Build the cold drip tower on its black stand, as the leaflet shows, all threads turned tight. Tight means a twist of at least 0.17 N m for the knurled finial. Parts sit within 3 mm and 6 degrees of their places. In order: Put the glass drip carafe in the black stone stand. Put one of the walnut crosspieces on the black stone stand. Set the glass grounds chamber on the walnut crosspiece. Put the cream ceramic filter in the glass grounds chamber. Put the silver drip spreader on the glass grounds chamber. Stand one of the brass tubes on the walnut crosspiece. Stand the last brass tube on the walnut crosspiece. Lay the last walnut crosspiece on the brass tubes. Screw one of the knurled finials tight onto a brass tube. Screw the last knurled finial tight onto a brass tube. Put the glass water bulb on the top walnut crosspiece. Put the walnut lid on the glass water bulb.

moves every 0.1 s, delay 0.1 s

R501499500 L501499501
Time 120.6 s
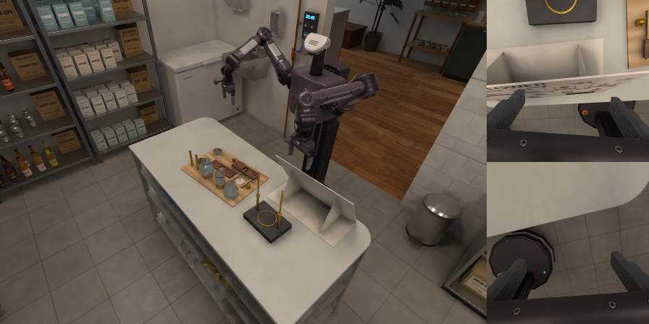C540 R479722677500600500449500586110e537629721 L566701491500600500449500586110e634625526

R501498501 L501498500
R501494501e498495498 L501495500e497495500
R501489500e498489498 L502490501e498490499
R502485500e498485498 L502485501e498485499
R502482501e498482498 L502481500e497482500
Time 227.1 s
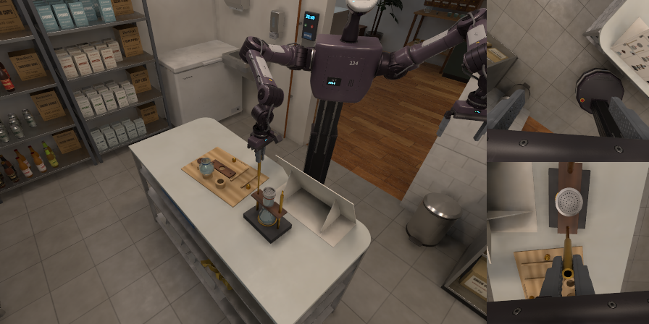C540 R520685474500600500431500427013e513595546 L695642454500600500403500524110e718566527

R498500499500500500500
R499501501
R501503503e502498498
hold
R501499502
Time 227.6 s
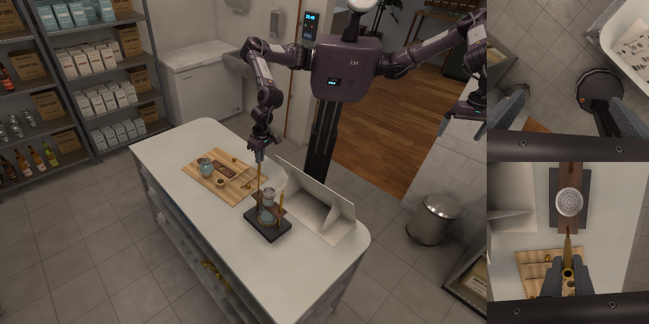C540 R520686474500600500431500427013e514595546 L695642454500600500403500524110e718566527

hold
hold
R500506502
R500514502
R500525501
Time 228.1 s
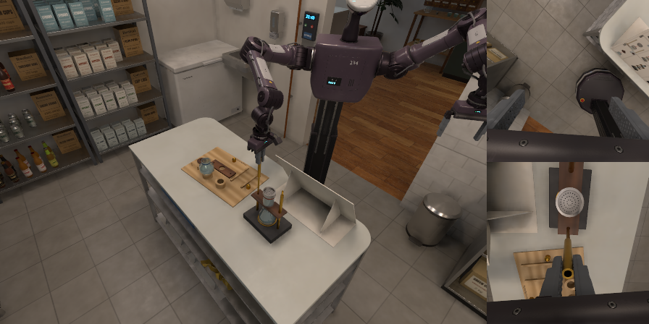C540 R520688474500600500431500427013e514595546 L695642454500600500403500524110e718566527

R501533501
R500537502e500525491
R500537502e500527492
R500532502e501524493
R501525502e502523493
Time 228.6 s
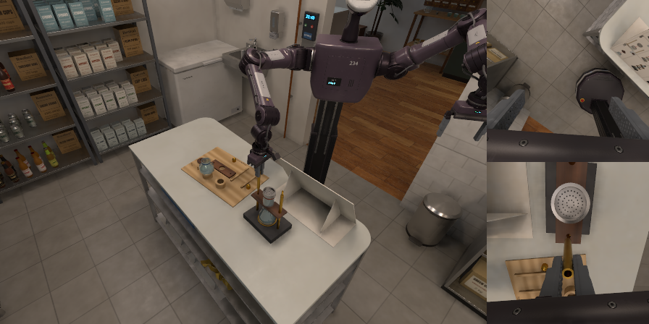C540 R520707474500600501431501427013e513605543 L695642454500600500403500524110e718567527

R501517502e503515494
R500511502500500500514
R500505502500500500500
hold
hold
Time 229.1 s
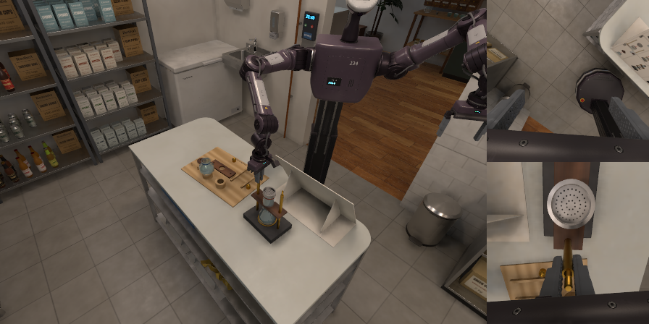C540 R520714474500600501431500427013e513612541 L695642454500600500403500524110e718567527

hold
hold
hold
hold
R500492501
R500484501
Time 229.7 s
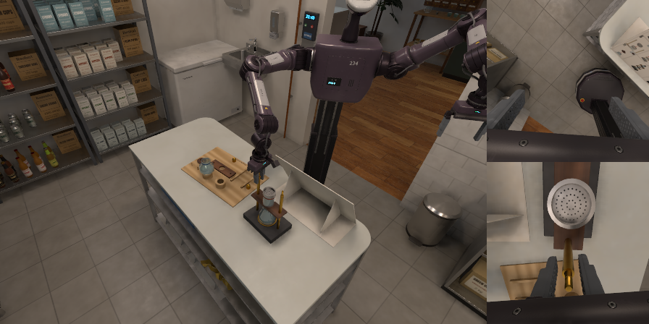C540 R520714474500600501431500427027e513612541 L695642454500600500403500524110e718567527

R500472502
R500463503
R499462504
R496467507
R491472514
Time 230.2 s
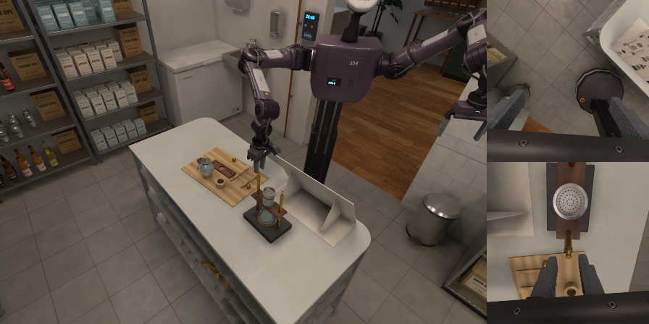C540 R520697475500600500431500427027e511605545 L695642454500600500403500524110e718567527

R485477522500500500540
R478484531500500500540e485492527
R473492539500500500540e483496533
R472502543500500500540
R472511543501500500534
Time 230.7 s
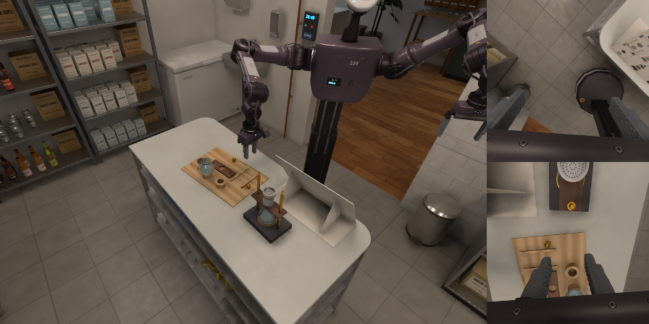C540 R509689490500600500431500427049e503600560 L695642454500600500403500524110e718566527

R475520541501500501500
R478528538501500501500
R481533535502500502500
R483535534502500502500
R484536534502500502500
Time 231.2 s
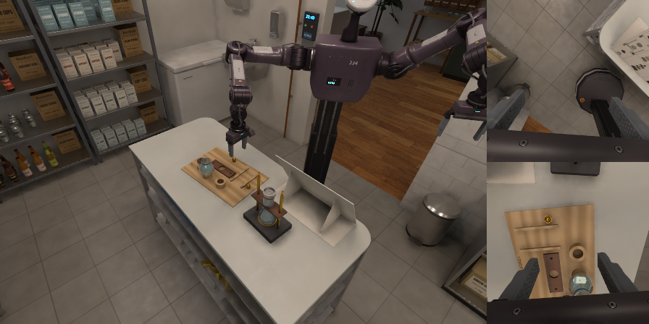C540 R495703511498600502432500427076e496608578 L695642454500600500403500524110e718567527

R484536534501500502500e496518519
R483534535501500502500e498517518
R481533538502500502500e498515518
R480530539502500502500e500512519
R480526540501500502500e501510521
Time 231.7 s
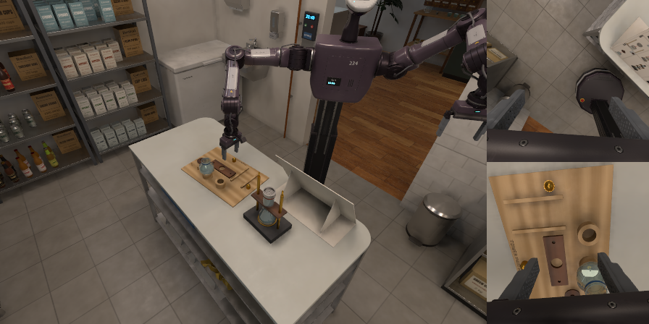C540 R485723531495600506432500427076e494617590 L695642454500600500403500524110e718567527

R480525540501500502500
R479526541502500503500
R480528539
R482532536501500502500
R485537529
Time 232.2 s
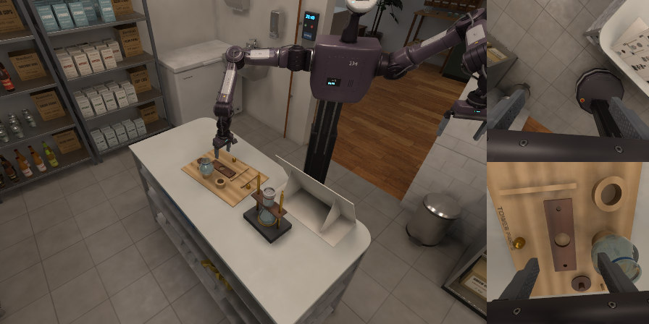C540 R473739552491599508431500427076e495621601 L695642455500600500403500524110e718567527

R489541521e499511481 Le498499498
R494542512e500518476
R499542507e501523473
R502531503e502519479
R502517501e502512488
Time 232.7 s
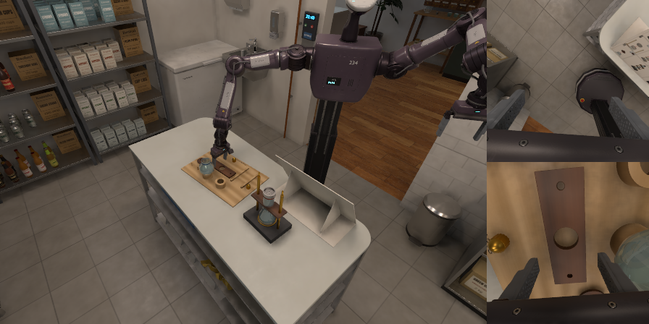C540 R468760560490599509432500427076e495629591 L695642454500600500403500524110e718566527

R502507502
hold
hold
hold
R500499500
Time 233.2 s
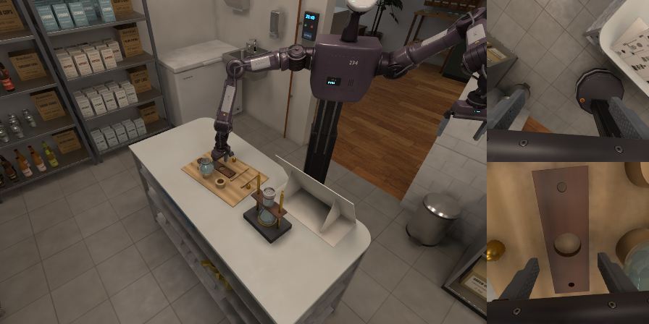C540 R469765560490599509432499427076e495632589 L695642455500600500403500524110e718566527

hold
R501501500501500500500
R501506501
R501510501
R501511500
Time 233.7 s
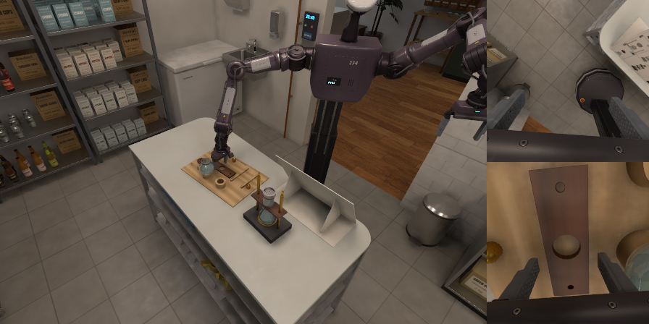C540 R468767560490599510432500427076e495633587 L695642454500600500403500524110e718566527

R501507500
hold
R501500501
R501499501500500500471
hold
hold
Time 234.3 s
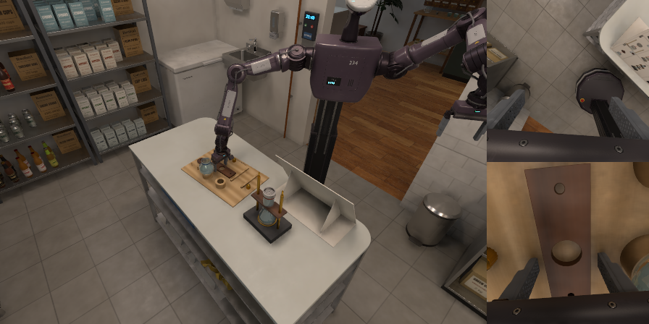C540 R468770560490599510432500427076e496635585 L695642454500600500403500524110e718566527

hold
hold
hold
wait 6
R501499500
R501499499
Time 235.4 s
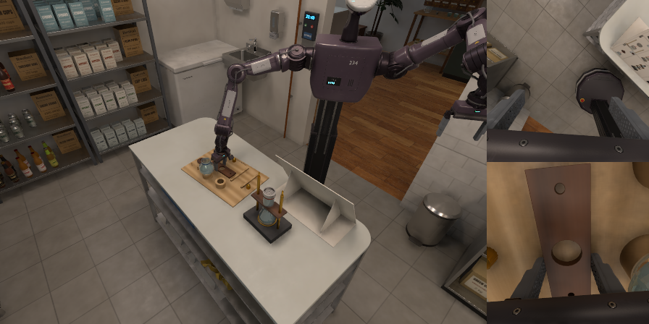C540 R468770560490599510432501427058e496635585 L695642454500600500403500524110e718566527

hold
hold
hold
R501493501
R501485501
R502473499
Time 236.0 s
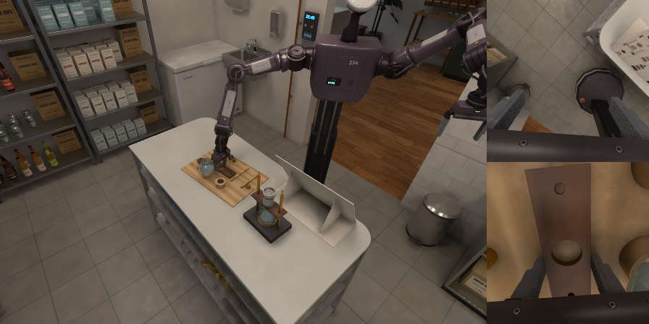C540 R468769560490599510432500427058e496635585 L695642454500600500403500524110e718566527

R505462496
R510456490
R516456484
R520459478
R522462473501501500500
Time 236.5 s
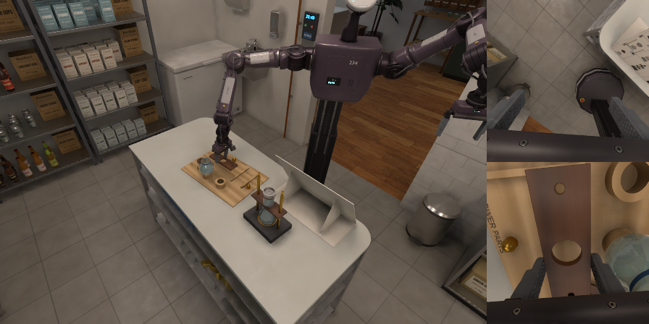C540 R471752556490599509432500427058e494625597 L695642455500600500403500524110e718566527

R524465470501502500500
R525467468500502500500
R525469468500502500500
R525469469500502500500
R525468468500502500500
